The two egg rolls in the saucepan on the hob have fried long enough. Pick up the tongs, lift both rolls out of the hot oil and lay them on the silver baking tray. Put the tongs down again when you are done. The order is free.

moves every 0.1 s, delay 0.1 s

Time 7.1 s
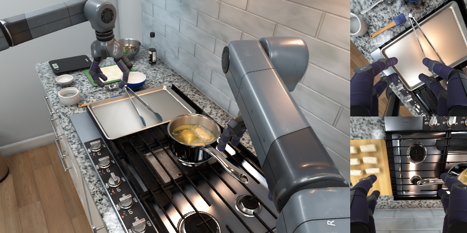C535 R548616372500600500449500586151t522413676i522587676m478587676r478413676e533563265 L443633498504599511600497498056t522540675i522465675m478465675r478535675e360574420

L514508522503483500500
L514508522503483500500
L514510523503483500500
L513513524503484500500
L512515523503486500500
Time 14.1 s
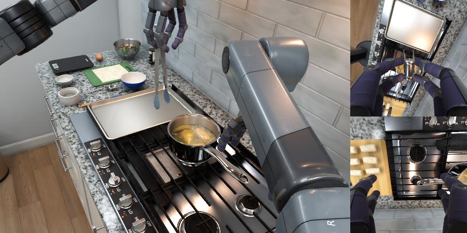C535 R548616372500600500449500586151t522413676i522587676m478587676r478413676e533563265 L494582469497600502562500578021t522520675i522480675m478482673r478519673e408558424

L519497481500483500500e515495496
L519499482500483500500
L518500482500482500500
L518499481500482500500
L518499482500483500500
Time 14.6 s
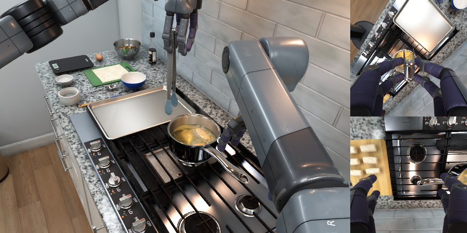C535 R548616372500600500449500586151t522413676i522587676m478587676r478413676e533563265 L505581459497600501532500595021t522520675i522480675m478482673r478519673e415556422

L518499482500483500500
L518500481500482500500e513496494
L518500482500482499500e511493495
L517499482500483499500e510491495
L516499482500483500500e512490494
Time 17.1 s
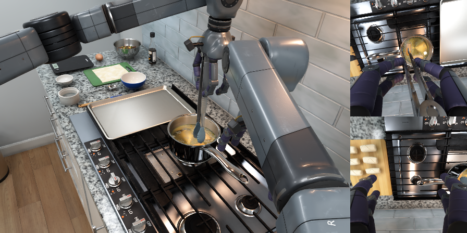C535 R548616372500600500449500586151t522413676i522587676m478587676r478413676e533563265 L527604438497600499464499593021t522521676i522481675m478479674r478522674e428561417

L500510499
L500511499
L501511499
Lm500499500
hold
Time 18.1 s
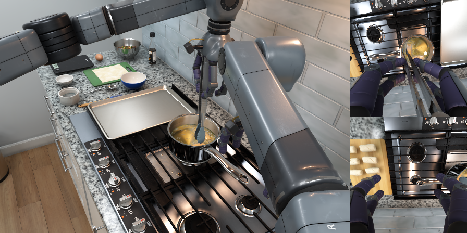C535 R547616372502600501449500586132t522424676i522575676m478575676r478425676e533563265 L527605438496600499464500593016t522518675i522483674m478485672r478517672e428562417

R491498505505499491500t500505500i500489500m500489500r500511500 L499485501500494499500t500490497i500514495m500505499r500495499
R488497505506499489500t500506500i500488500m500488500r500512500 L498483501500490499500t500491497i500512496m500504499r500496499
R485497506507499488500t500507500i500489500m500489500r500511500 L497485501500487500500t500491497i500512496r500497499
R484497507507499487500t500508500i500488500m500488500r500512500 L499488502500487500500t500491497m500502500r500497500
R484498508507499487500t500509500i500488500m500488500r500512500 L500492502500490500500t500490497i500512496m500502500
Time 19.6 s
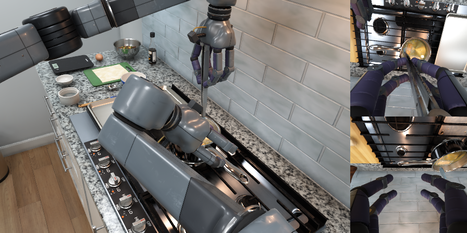C535 R525612386562567541445500583065t522455676i522540675m478540675r478460675e534563262 L527596439497600498442500581007t522514676i522487675m478492671r478509671e429558417

R485502520508499487500
R485503524508499487500
R486503527508499487500e488503529
R487503528508499487500e486502531
R487503529509499487500e483504532
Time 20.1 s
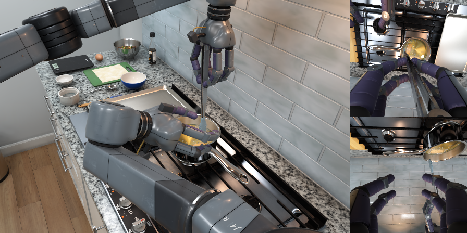C535 R518612397573546550444500583067t522457676i522543676m478543676r478457676e529565276 L526597439497600498442500581007t522514676i522487675m478492671r478509671e429559417

R488503529509498487500e483506530
R488503529508498488500e481507530
R491505527507499489500e481509527
R495503526506499491500e482506524
R497504522505499493500e485506518
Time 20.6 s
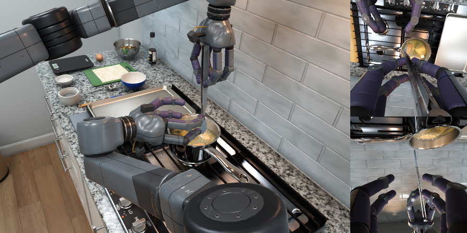C535 R511613415580517557442500582067t522457676i522543676m478543676r478457676e518568293 L526596439497600498442500581007t522514676i522487675m478492671r478509671e429558417

R499502519504499494500
R501502514503499496500
R503502510 L500499499
R503501506501500499500
R502501503
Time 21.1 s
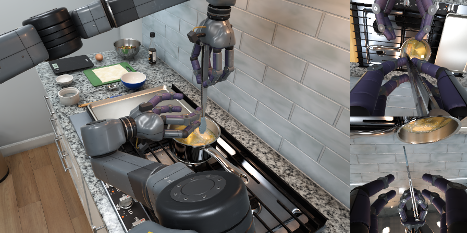C535 R511614424581508558442500581067t522457676i522543676m478543676r478457676e511571300 L526596439497600498442500581007t522514676i522487675m478492671r478509671e429559417

hold
hold
hold
hold
hold
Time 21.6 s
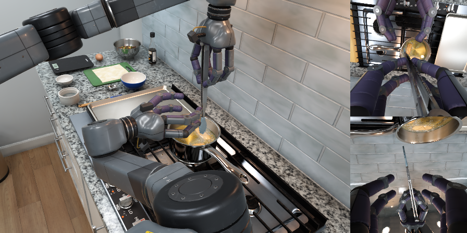C535 R511615425581507558442500581067t522457676i522543676m478543676r478457676e510572301 L526596439497600498442500581007t522514676i522487675m478492671r478509671e429559417

R503500502499500499500t500504500i500496500m500496500r500504500
R507499505498499498500t500512500i500488500m500488500r500512500
R510499507498499497500t500512500
R512500508497500496500t500512500i500488500m500488500r500512500
R513500508497500496500t500502500i500497500m500497500r500503500e498504501
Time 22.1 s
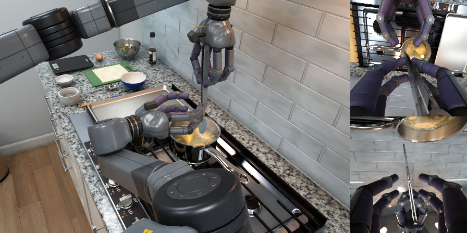C535 R514614427581505558441504581045t522468676i522533676m478533676r478467676e510571301 L526596439497600498442500581007t522514676i522487675m478492671r478509671e429559417

R514500509497499496500t500509497i500488497m500488497r500512497e500509498
R514500508497499496500t500504500i500495500m500496500r500504500
R513500508497500496500m500497501r500503501
R510499507498500497500t500502502i500499502m500498502r500502502
R507500505498499498500t500504501i500497501m500496501r500504501e500506499
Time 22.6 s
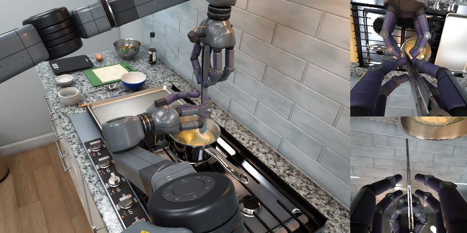C535 R522614432581502558442513580030t522476676i522525675m478525676r478475676e509574302 L527596439497600498442500581007t522514676i522487675m478492671r478509671e429559417

R504500502t500506500i500495500m500495500r500505500
R502500499500500499500t500506500i500494500m500494500r500506500
Rt500506500i500495500m500494500r500506500
Rt500506500i500495500m500494500r500506500
Rt500506500i500495500m500494500r500506500
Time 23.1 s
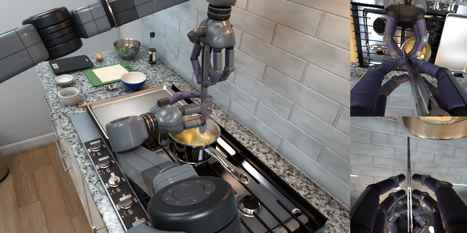C535 R523614433581501559442515580014t522484676i522518676m478517676r478483676e508575302 L527596439497600498442500581007t522514676i522487675m478492671r478509671e429559417

Rt500506500i500495500m500494500r500506500
Rt500506500i500495500m500499500r500506500
Rt500501499i500499499m500500499r500503499 Lt500491496i500511496m500501500r500499500
Rt500509495i500487494m500485493r500512494 Lt500493497i500509497m500498501r500502501
Rt500517491i500476488m500473487r500522488 Lt500494498i500507498m500496502r500504502
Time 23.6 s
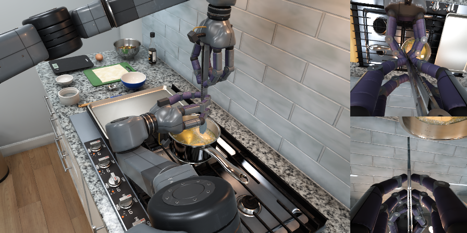C535 R523614433581501559442515580006t522489677i522515676m478515677r478488676e508575302 L526596439497600498442500581007t522514676i522487675m478492672r478509672e429559417

Rt500522489i500469484m500467483r500529484 L500498500t500495498i500505498m500495502r500505502
L500497500t500496499m500495502r500505502
Ri500471485 L500492501i500504499m500496501r500504501
Rm500469484 L500486502t500497499i500504499r500503501
L499481502i500504499m500498501
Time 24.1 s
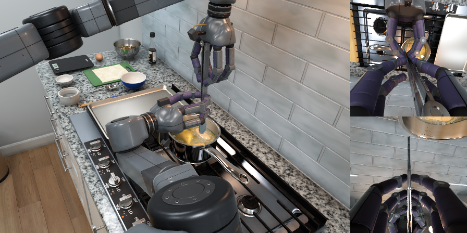C535 R523614433581501559442515580003t522491676i522513675m478513676r478490675e508575302 L526594440497600498441500581009t522514676i522486676m478486674r478515674e429558417

L499479502r500502500
L499480503i500504498m500498500r500502500
L499481503
L500486501t500498499m500499500
L500490500
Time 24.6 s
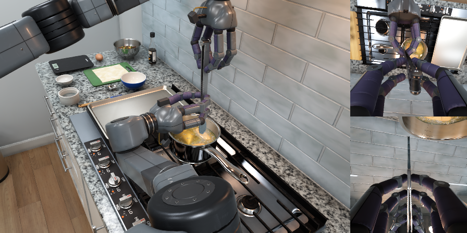C535 R523614433581501559442515580003t522491676i522513675m478513676r478490675e508575302 L526584441498600498441500581011t522514676i522484676m478483674r478518674e431553415

hold
hold
hold
R498500502502500502500 L500498501
R497500505504500503500 L501496502
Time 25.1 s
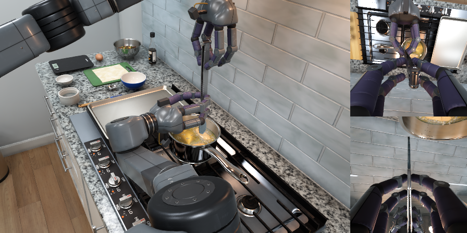C535 R523615433581502559442515580003t522491676i522513675m478513676r478490675e508575302 L526583441497600498442500581011t522515676i522485676m478483675r478518674e432552415

R495500506505500504500 L502495502
R494501507507500504500t500516492i500477489m500476489r500522489 L502495501
R495501506507500504500t500505498i500492497m500492497r500508497
R496500504505500503500t500499500i500501500m500501500r500499500 L500498500
R497500502t500498500i500502500m500502500r500498500
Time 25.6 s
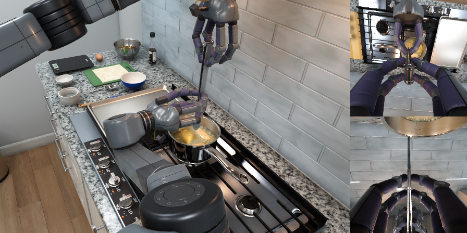C535 R521615437581502559441503581003t522491676i522513676m478513676r478489676e505579304 L527581442497600498441500581011t522515676i522485676m478483675r478518674e433550414

Rt500497500i500503500m500503500r500497500
Rt500496500i500503500m500503500r500497500
Rt500487499i500511499m500511499r500488499
Rt500480499i500521499m500521499r500478499
R500499500t500474498i500531498m500528498r500469498
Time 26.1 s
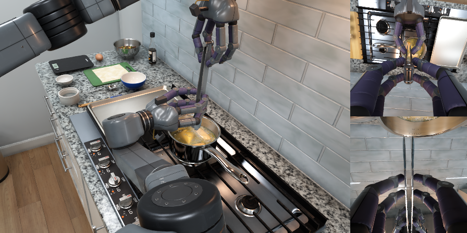C535 R520615437581502559441501581026t522478676i522524676m478523676r478479676e505579304 L527581442497600498442500581015t522517677i522483676m478483675r478518674e433550414

Rt500466497i500537497m500527500r500470499
Rt500480500i500518500m500515500r500483500
Rt500494501i500503501r500494501
Ri500494502r500500501
Rt500503501i500495501
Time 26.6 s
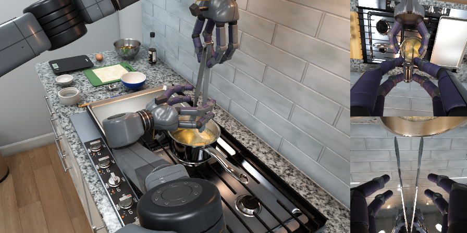C535 R520615437581502559441501581088t522447675i522555675m478551676r478448676e505579304 L527581442497600498442500581019t522518677i522480677m478483675r478518674e433550414

hold
Rt500501500
hold
hold
hold
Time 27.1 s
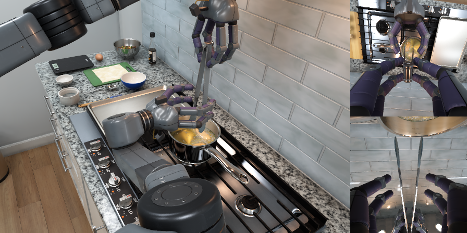C535 R520615437581502559441501581083t522449676i522551676m478551676r478449676e505579304 L527581442497600498442500581019t522518677i522480677m478483675r478518674e433550414

hold
hold
hold
hold
hold
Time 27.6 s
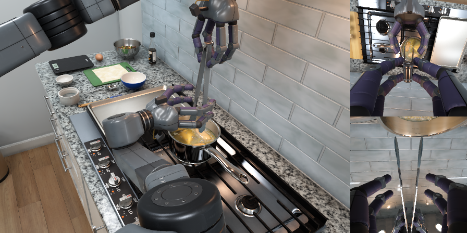C535 R520615437581502559441501581083t522449676i522551676m478551676r478449676e505579304 L527581442497600498442500581019t522518677i522480677m478483675r478518674e433550414

hold
hold
R498500498
R491500493
R482499487
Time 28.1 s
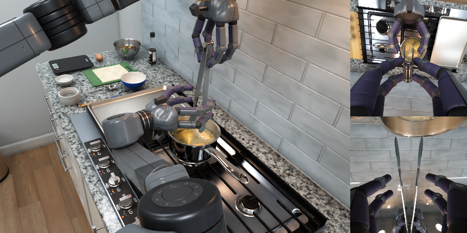C535 R519615437581502559441501581083t522449676i522551676m478551676r478449676e505579304 L527581443497600498442500581019t522518677i522480677m478483675r478518674e433550414

R477499482e506496495
R476499478501499500500
R476499475
R478499472500498500500
R482499469500497500500
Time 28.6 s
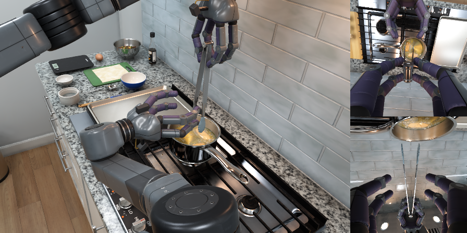C535 R507615425580502560440500580083t522449676i522551676m478551676r478449676e509579301 L527581442497600498442500581019t522518677i522480677m478483675r478518674e433550414

R487499466500497500500e517494482
R493499462500497500500e519490479
R499498460500496500500
R506497458500495500500
R512497456501495499500
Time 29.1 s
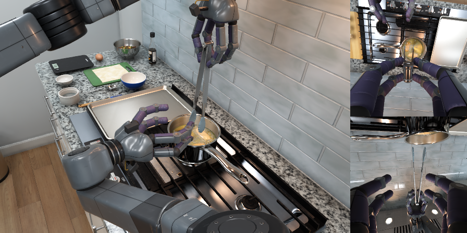C535 R503614405574502567433500574083t522449676i522551676m478551676r478449676e520575289 L527581443497600498442500581019t522518677i522480677m478483675r478518674e433550414

R516497456501495499500e523485458
R518497458500495500500e520482457
R518497462500496500500e516483459
R516498468500497500500
R510499482500498500500
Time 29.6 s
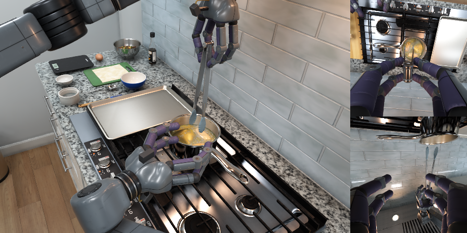C535 R512613383568502574426500568083t522449676i522551676m478551676r478449676e533567266 L527581442497600498442500581019t522518677i522480677m478483675r478518674e433550414

R504499495
hold
hold
L501503499500502500500i500511497m500501500
L502507497500506500500t500493497i500512496r500499500
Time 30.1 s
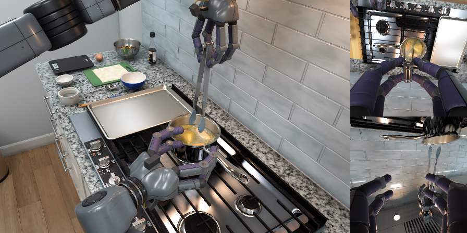C535 R514612381567502574426500567083t522449676i522551676m478551676r478449676e535565260 L527581443497600498442500581019t522518677i522480677m478483675r478518674e433550414

L503514496500511500500m500502499
L504521495500514501500
R500500500 L503527495500512501500r500499500
L502529494500509500500
L500528495500505500500
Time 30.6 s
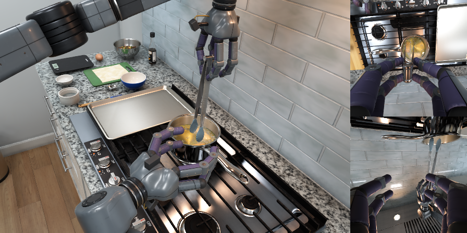C535 R514612381567502574426500567083t522449676i522551676m478551676r478449676e535565260 L529592440496600499459500591019t522518677i522480677m478485674r478517674e433555414

L499525496
L499522498
L500519499
L500514499
L500509499
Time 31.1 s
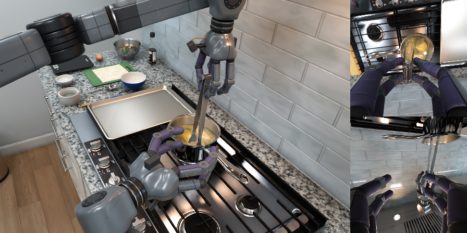C535 R514612381567502574426500567083t522449676i522551676m478551676r478449676e535565260 L529604439496600499462499593019t522518677i522480677m478485674r478517674e430561416

hold
hold
hold
hold
hold
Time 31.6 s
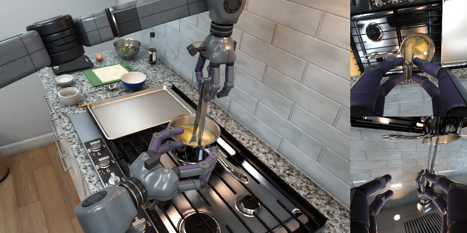C535 R514612381567502574426500567083t522449676i522551676m478551676r478449676e535565260 L529607439496600499462500593019t522518677i522480677m478485674r478517674e430562416

hold
hold
Lt500488496i500521492m500508498r500492497
Lt500480492i500532485m500519492r500481492
Lt500473487i500540478m500526486r500473486
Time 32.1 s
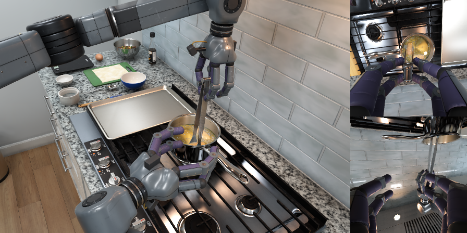C535 R514612381567502574426500567083t522449676i522551676m478551676r478449676e535565260 L529607439496600499462500593017t522518677i522482677m478489673r478512673e430562416

Lm500520489r500480489
Lr500482490
Li500538479
Lm500518490
L500497500
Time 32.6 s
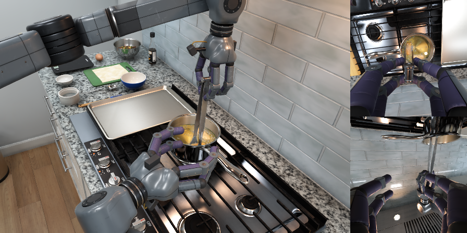C535 R514612381567502574426500567083t522449676i522551676m478551676r478449676e535565260 L529607439496600499462500592016t522517677i522483676m478494671r478507670e430562416

L500493501
L499485501
L499478501
L499470502500501500500
L500463503
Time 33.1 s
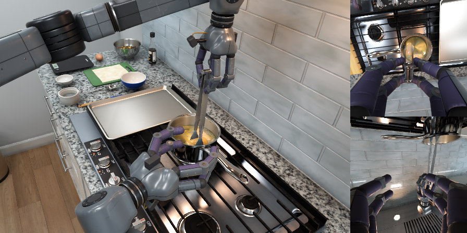C535 R514612381567502574426500567083t522449676i522551676m478551676r478449676e535565260 L529599440496600499462500593016t522517677i522483676m478494671r478507670e431560416

L500460503
L499461504
L499470503
L499481502
L499491501
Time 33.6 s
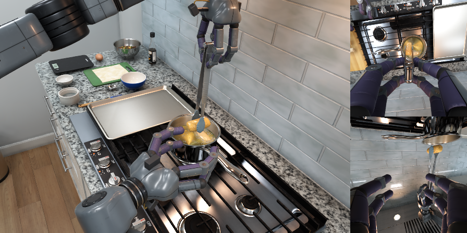C535 R514612380567502574426500567083t522449676i522551676m478551676r478449676e535565260 L528581442497600499463500593016t522517677i522483676m478494671r478507670e435550413

hold
hold
hold
hold
L500499499
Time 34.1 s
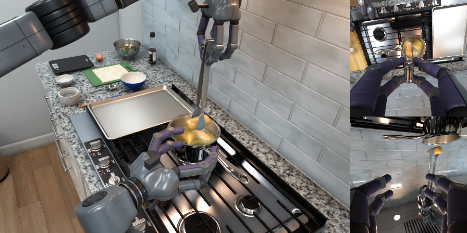C535 R514612381567502574426500567083t522449676i522551676m478551676r478449676e535565260 L528580442496600499463500593016t522517677i522483676m478494671r478507670e435549412

hold
hold
hold
hold
hold
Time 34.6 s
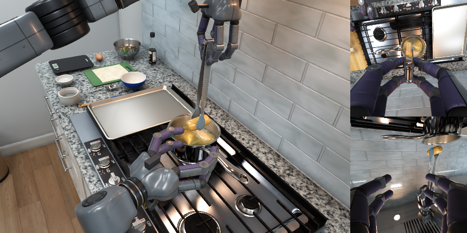C535 R514612381567502574426500567083t522449676i522551676m478551676r478449676e535565260 L528580442496600499463500593016t522517677i522483676m478494671r478507670e435549412

hold
hold
hold
L496499502
L491499505500502500500
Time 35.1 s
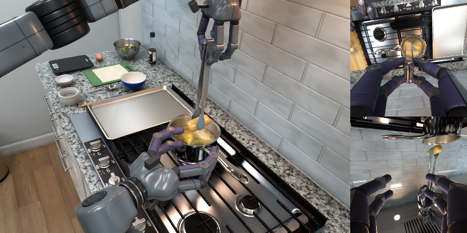C535 R514612381567502574426500567083t522449676i522551676m478551676r478449676e535565260 L528580442496600499463500593015t522517677i522483676m478494671r478507670e435549412

L483500510500504500500
L476500515500505500500
L468500520499507500500
L462499523499509500500e465502516
L459499524500510501500e463497515
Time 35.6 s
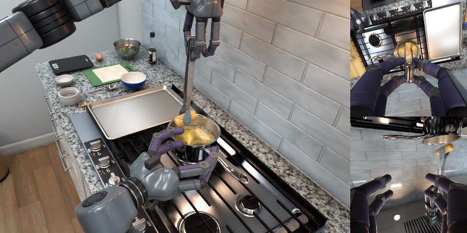C535 R514612381567502574426500567083t522449676i522551676m478551676r478449676e535565260 L518580448497600499471500596015t522517677i522483676m478494671r478507670e425551418

L459499525500510501500e463499512
L459501525500510500500
L459502525499510500500
L460503524499509501500
L461506524500509501500
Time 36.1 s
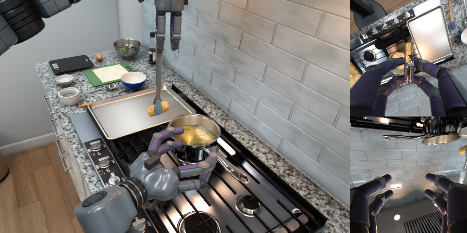C535 R514612381567502574426500567083t522449676i522551676m478551676r478449676e535565260 L492581463497600500491500600015t522517677i522483676m478494671r478507670e404552424

L462509523500509501500
L462510522500509501500
L463511522500509500500
L463511523500508500500
L463512522500508501500
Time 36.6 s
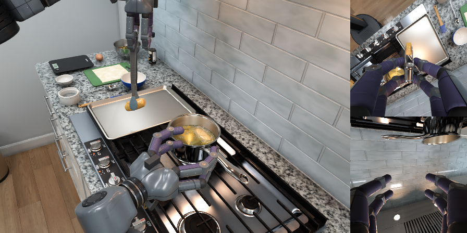C535 R514612381567502574426500567083t522449676i522551676m478551676r478449676e535565260 L471587475497600500509500600015t522517677i522483676m478494671r478507670e387555426

L463512522500509501500
L463512522500509501500
L464512521500508500500
L467513519500507500500
L471513517500507500500
